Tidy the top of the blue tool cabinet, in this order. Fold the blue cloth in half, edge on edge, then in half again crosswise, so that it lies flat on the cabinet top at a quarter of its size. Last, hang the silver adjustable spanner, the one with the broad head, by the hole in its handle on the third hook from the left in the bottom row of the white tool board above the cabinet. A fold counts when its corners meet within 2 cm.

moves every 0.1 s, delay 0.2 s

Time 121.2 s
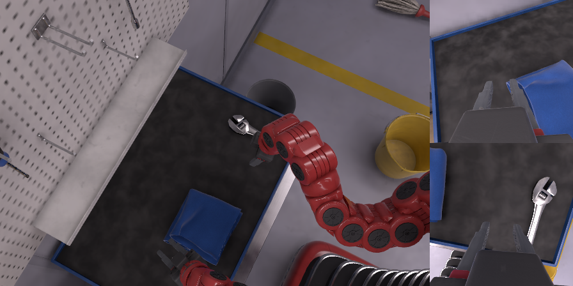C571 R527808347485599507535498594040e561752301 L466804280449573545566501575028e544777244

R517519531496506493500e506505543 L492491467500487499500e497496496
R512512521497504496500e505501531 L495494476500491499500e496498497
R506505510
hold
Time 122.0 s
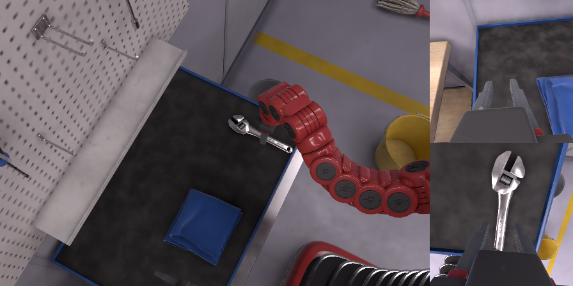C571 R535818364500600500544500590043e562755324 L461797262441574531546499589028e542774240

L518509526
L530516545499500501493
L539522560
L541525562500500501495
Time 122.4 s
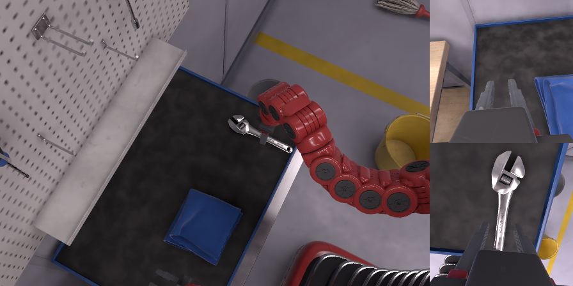C571 R535818364500600500545500590043e562755324 L463798265441575531546500589023e544775242

L537527557
L528526545
L519529532
L511529522
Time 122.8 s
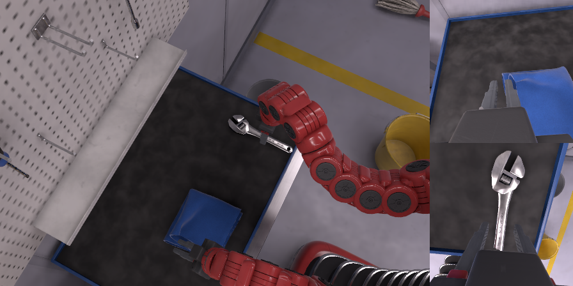C571 R535818364500600500544500590043e562755324 L476807286440574530545501589012e558780252

L505525514
L499518509
R501499499 L494510504
L487503501
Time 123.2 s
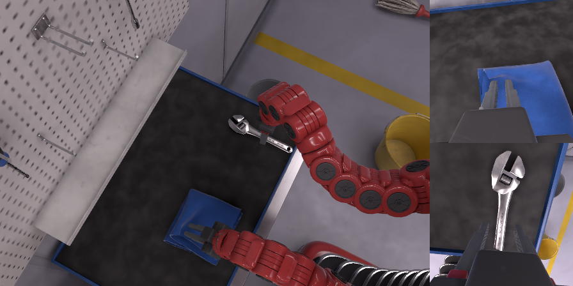C571 R535818364500600500544500590043e562755324 L481817296440574530546501589012e564783256

L482500499
L479500498
L478499496
L480499495
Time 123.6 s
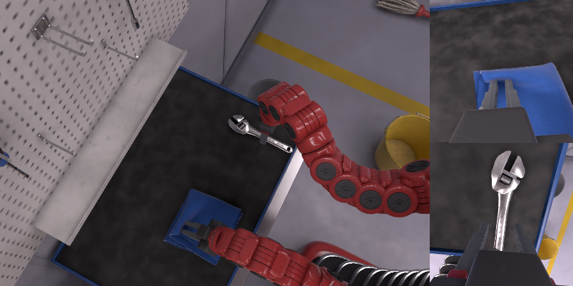C571 R535818364500600500544500590043e562755324 L477820298440574530546500589012e561784256

L482499493
L485495492
L488488491
L491480490
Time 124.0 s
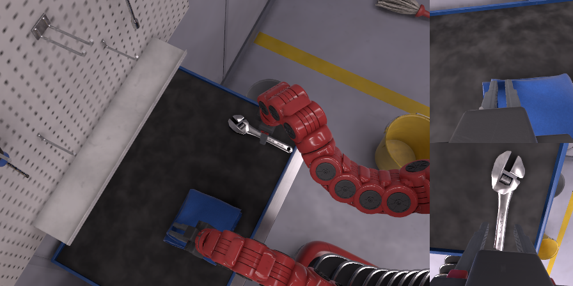C571 R535818364500600500544500590043e562755324 L469820296440574530546500589012e554783256

L492474488
L491470481
L490468471
L492470458
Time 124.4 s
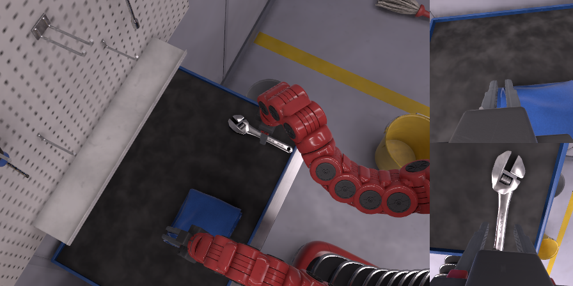C571 R535818364500600500544500590043e562755324 L466815293440574530546500589012e550781254

L492470447
L494472445
L495476450
L496482463e489492484
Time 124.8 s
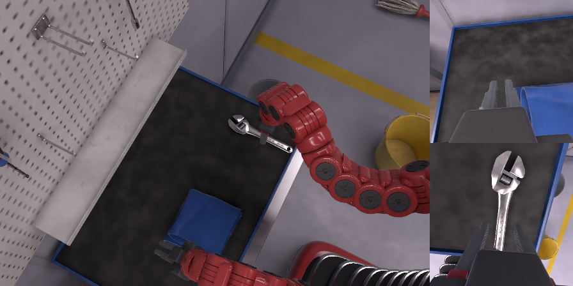C571 R535818364500600500544500590043e562755324 L462804280440574531546500589012e545777248

L498491479
hold
hold
hold
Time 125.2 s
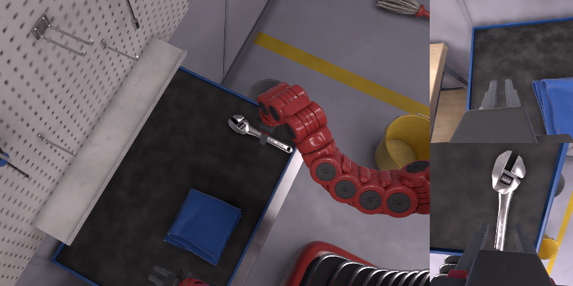C571 R535818364500600500544500590043e562755324 L461797266440574531546500589012e542775241

hold
hold
hold
L501498499
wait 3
R501506500500502500493
R502512500500503500500 L501499499
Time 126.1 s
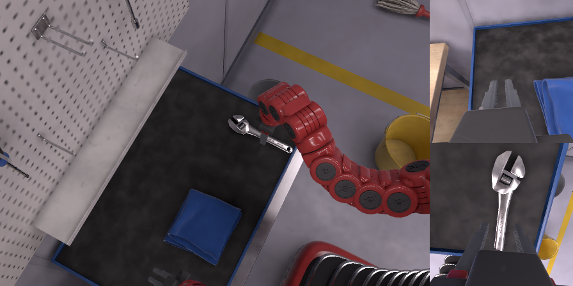C571 R535818364500600500544500590043e562755324 L461797265440574530546500589012e542775241

R502516500
R501515500
R501513500
R500511500501500501500
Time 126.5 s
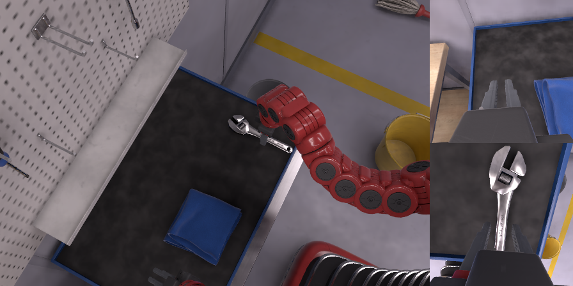C571 R536823364501600499547500588036e563757324 L461797265440574530546500589012e542775241

R500508499
R501505499
hold
hold
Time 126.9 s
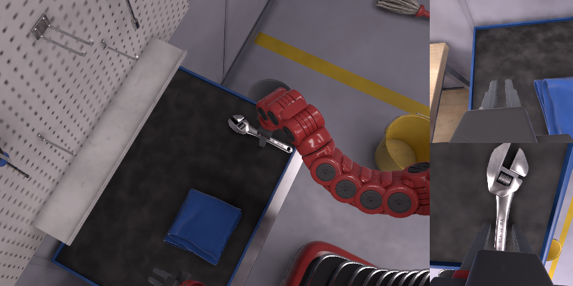C571 R535827365500600500547500588036e564760324 L461797265440574530546500589012e542775241

R501499499500500500464
hold
hold
hold
hold
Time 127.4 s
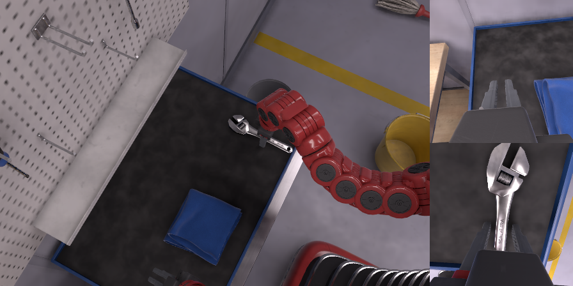C571 R535827365500600500547500588030e564760324 L461797265440574530546500589012e542775241

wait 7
R501499499
hold
hold
R500497499500499501500
R499495499501498502500
R497490499502496503500
R495485500503495505500
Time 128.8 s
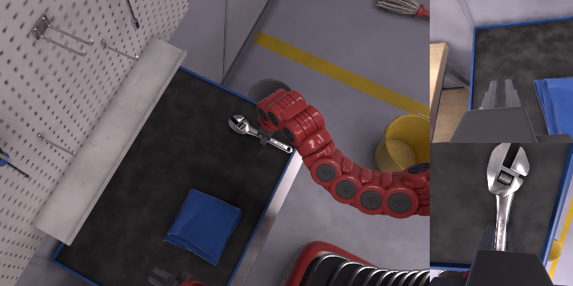C571 R535827364500600500547500588021e564760324 L461797265440574530546500589012e542775241

R491479500505492507500
R489472500506489508500
R485463499509484511500
R482455500512479514500
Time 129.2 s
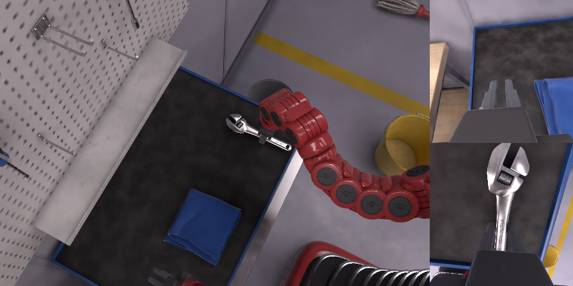C571 R533823365494600503541499591021e564759321 L461797265440574530546500589012e542775241

R479448497516472512500
R477444495520466507500
R476442493523461502500
R477444492525459500500e490481475
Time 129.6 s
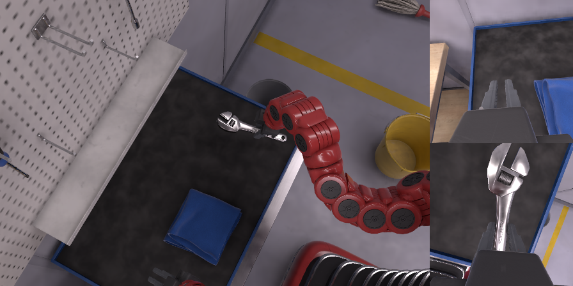C571 R527809364477596513518492598021e563754312 L461797265440574530546500589012e542775241

R477445490526458500500e492478474
R478444488526457500500e495475473
R478444488526457500500e496476478
R478443489527458500500e494477486
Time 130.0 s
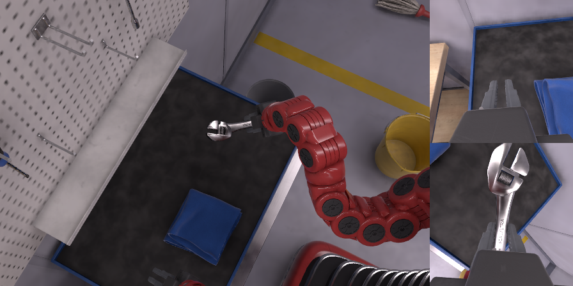C571 R519789362465590526472464589021e560747302 L461797265440574530546500589012e542775241

R476441489528459495500e490473487 Le499500501
R475437489531460491500e486470486
R475434488533461488500e484465487
R475432487533462488500e488463487
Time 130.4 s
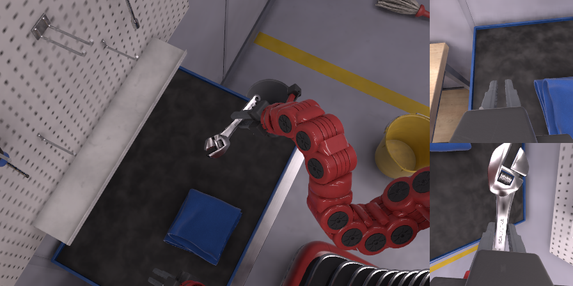C571 R511769357451581531433442547021e557738295 L461797265440574530546500589012e542775241

R475434487532463487500e489464491
R474436488531464488500e491467495
R474443491528468490500
R472450494524472491500
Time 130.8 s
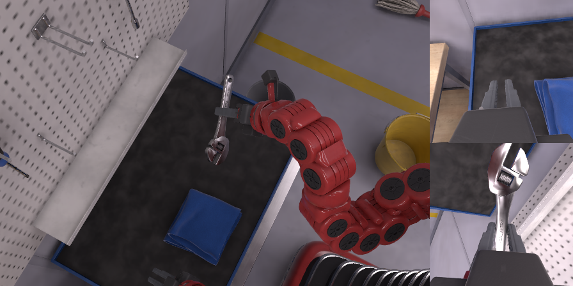C571 R501746353447576539416448487021e552725290 L460797265440574530546500589012e542774241

R469458498517477491500
R465465502512480490500
R461471506508484490500
R459476509506486490500
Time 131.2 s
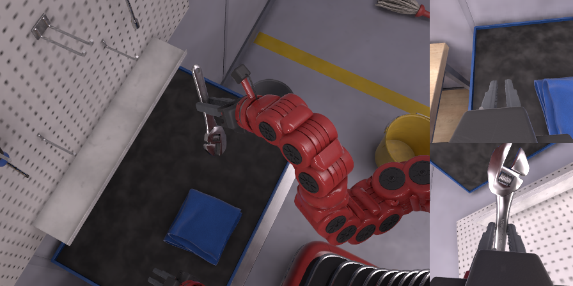C571 R491728350443571542422471444021e548715293 L461797265440574530546500589012e542775241

R464481509505488492500e491470560
R472485509503491494500e495471549
R485491505501494498500e498482531
R495495501499497500500 L501498499
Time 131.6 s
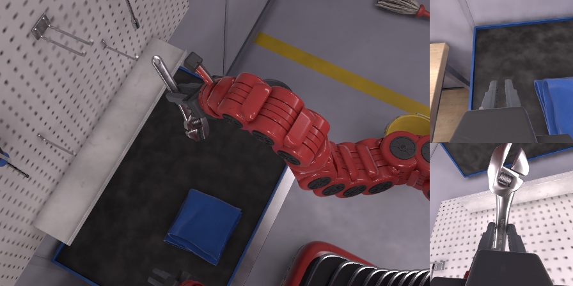C571 R476719353447575540431489429021e543704313 L460797265440574530546500589012e542775241

hold
hold
hold
R499499502
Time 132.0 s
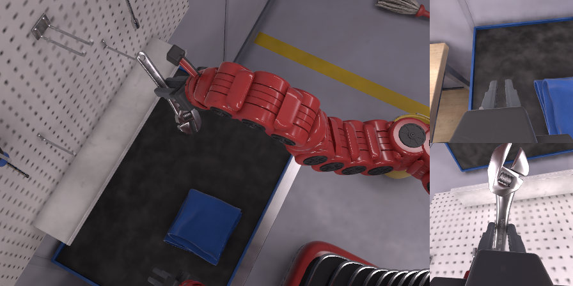C571 R472717354446575538434491425021e543700320 L461797265440574530546500589012e542775241

R497499504e499496510
R496500504499501499500e499492512
R497501504e499492514
R498503502498500498500e500491512 L502498500
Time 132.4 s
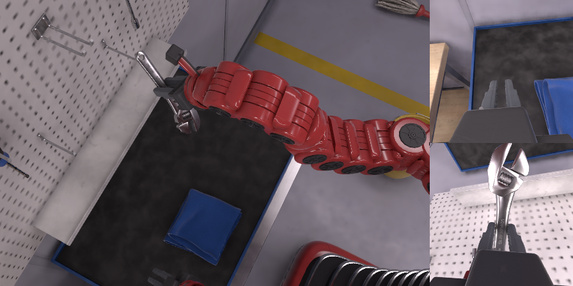C571 R471718355446576538434491425021e543699321 L460797265440574530546500589012e542775241

R499503501e501494510
R500505500
R500506500
R499507501500500501500
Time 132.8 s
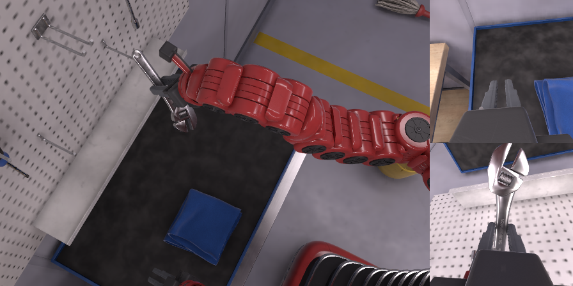C571 R469719356448577537434491426021e543696325 L461797265440574530546500589012e542774241

R498507502502500503500
R497507502503500504500
R496506502504500506500
R495507503507499509500e504529486
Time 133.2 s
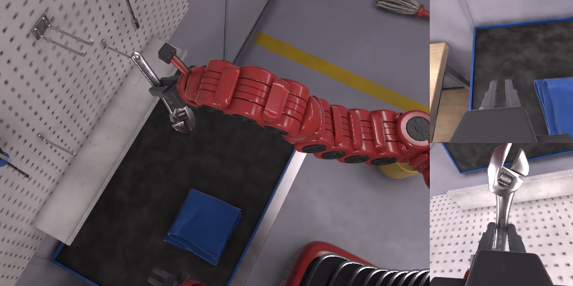C571 R468722357447577537434491426021e543699325 L461797265440574530546500589012e542774241

R493508504509499512500e505541474
R492507506511499515500e504547467
R492507507512499515500e502547466
R491507508512500515500e501546468
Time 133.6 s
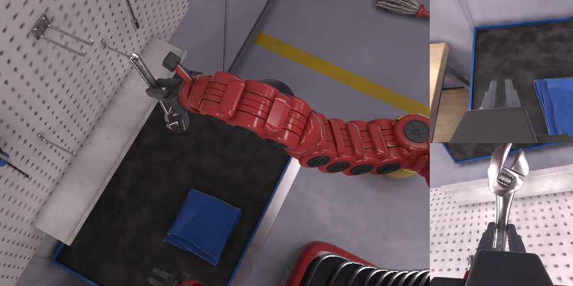C571 R465726358438566543436489424021e546713317 L461797265440574530546500589012e542775241

R491506509512500515500e500544474
R491505508512500514500e500540481
R492504507510500512500e501534489
R491503507509500511500e501530496
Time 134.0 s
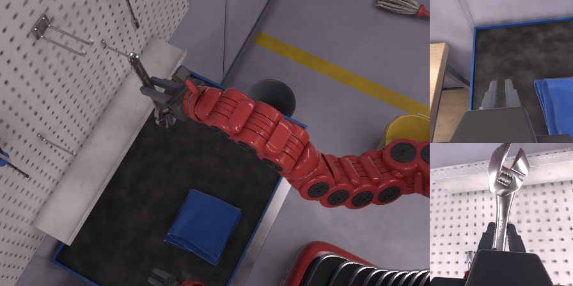C571 R461728361428549549439487422021e546725309 L461797265440574530546500589012e542775241

R491502506508500510500e502523500
R494501504505500507500e502517501
Re500506503 L501499500
hold
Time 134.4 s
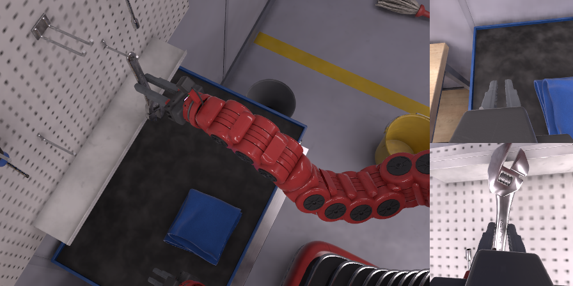C571 R457731364422531554440488421021e547737305 L461797265440574530546500589012e542775241

hold
hold
R501499500500500500510
R501499500500500500509
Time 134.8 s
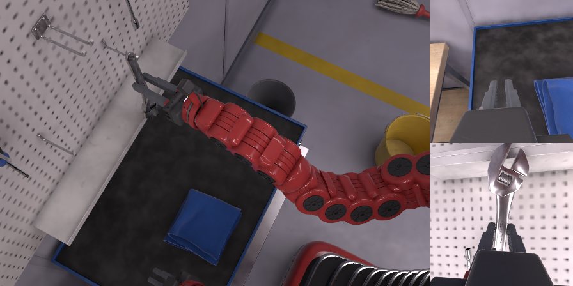C571 R457731364421529554441488420021e547738306 L461797265440574530546500589012e542775241

hold
hold
R502498499500500500518
R503498499
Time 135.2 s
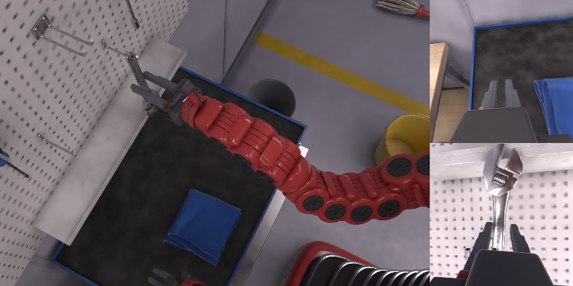C571 R457731364421529554441488420030e547738306 L461797265440574530546500589012e542775241

R505497497500500500526
R509496494
R510496494e500504492
R508497496e497508496
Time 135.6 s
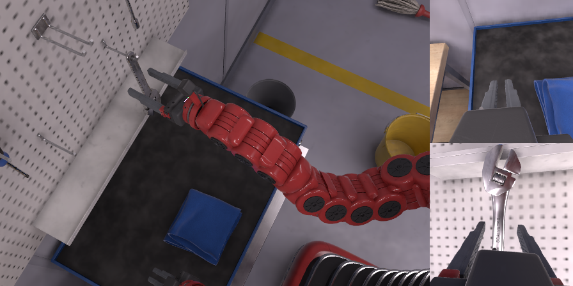C571 R457730364421529554441488420056e547738305 L461797265440574530546500589012e542775241

Re493509502
Re493509507
Re495509508
Re495509509
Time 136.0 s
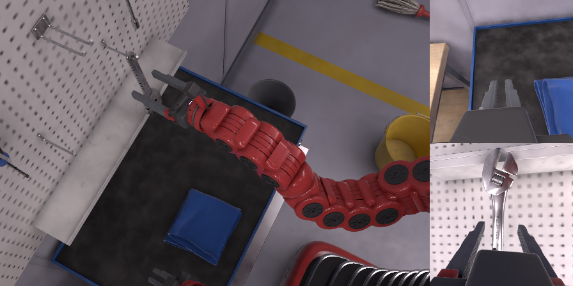C571 R459730362421529554441488420056e547740303 L461797265440574530546500589012e542775241

Re496509510
Re498508512
Re498506513
Re500505514
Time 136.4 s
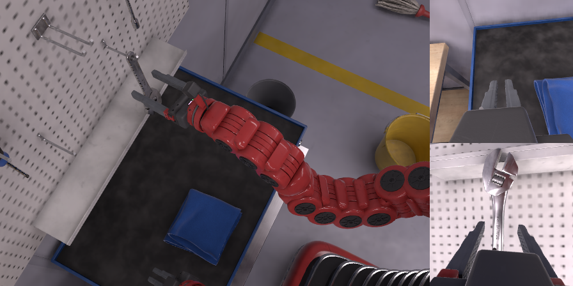C571 R459730362421529554441488420056e546743305 L461797265440574530546500589012e542775241

Re500504514
Re501503514
Re502503514
Re503501514
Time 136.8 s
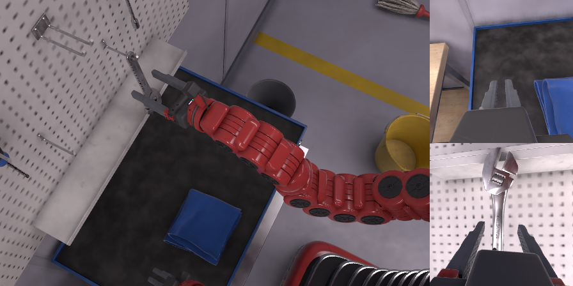C571 R459730362421529554441488420056e545745310 L461797265440574530546500589012e542775241

Re503500514
Re504499514
Re504498514
Re505497513
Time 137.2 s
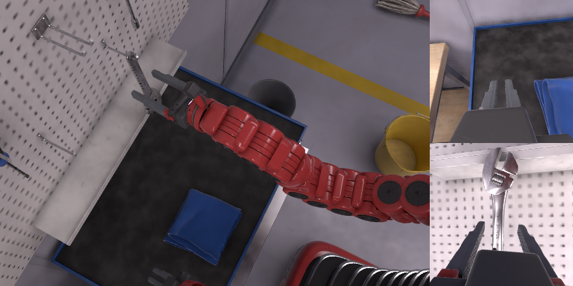C571 R459730362421529554441488420056e547746315 L461797265440574530546500589012e542775241

Re505496512
Re506495512
Re507494511
Re507493510
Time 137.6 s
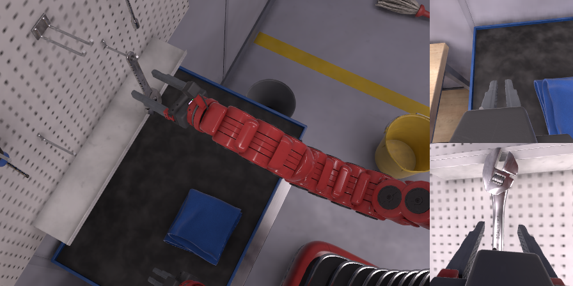C571 R459730362421529554441488420056e548745319 L461797265440574530546500589012e542775241

Re507492508
Re507491506
R503497498e508490505 Le499500501
R514495493499500499500
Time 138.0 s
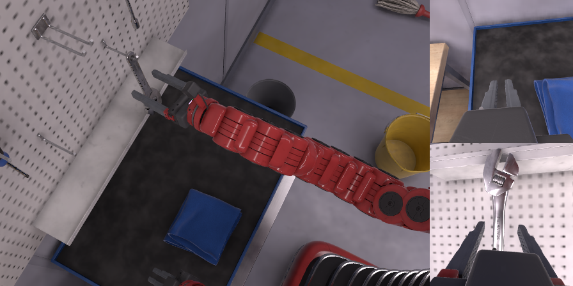C571 R459730362421529554441488420056e551743322 L461797265440574530546500589012e542775241

R527495487498500496503
R539493482497500494500
R544493480496499493504
R542494481496499494500
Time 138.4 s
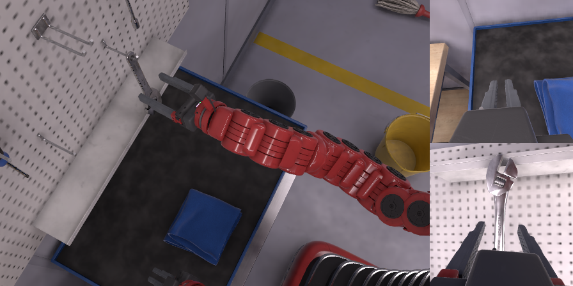C571 R465729359422531554440488421059e556740325 L460797265440574531546500589012e542775241

R535495485496500494500
R522497490
hold
hold
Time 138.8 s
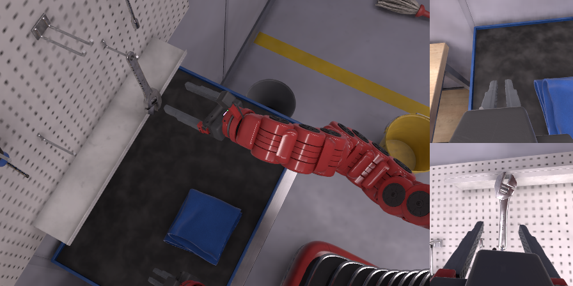C571 R479727352424539552440489420060e562737329 L461797265440574530546500589012e542775241

hold
hold
hold
hold
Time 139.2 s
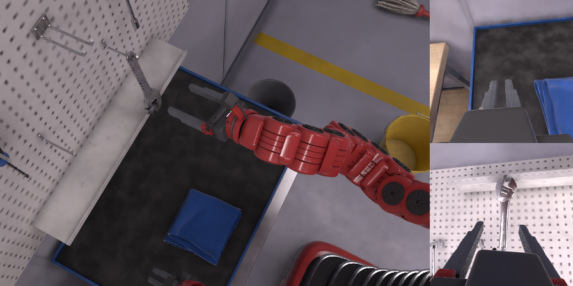C571 R480727352424540552440489421060e562736329 L461797265440574530546500589012e542775241

hold
hold
hold
hold
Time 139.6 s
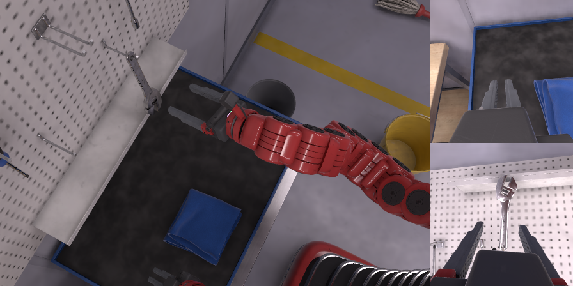C571 R480727352425540552440489421060e562736329 L461797265440574530546500589012e542775241

hold
hold
